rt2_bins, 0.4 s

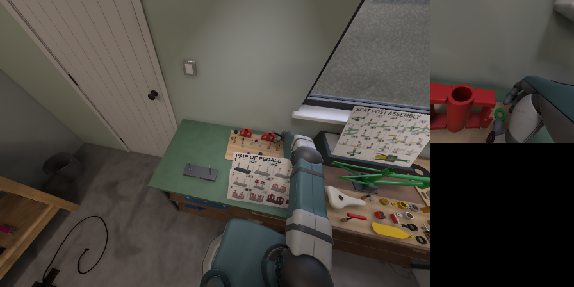R 832 73 16, 11 29 -95, 95 -32 1, 20, tips 17 22 106, 17 72 107, 6 43 74. Base. Head 25 52. Camera 8 205 858, 56 26 -79, 42 -91 0

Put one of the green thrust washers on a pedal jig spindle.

0 128 128 125 128 128 128 203 128 128 128 128 128 128 128 128 128 128 128 128 128 128
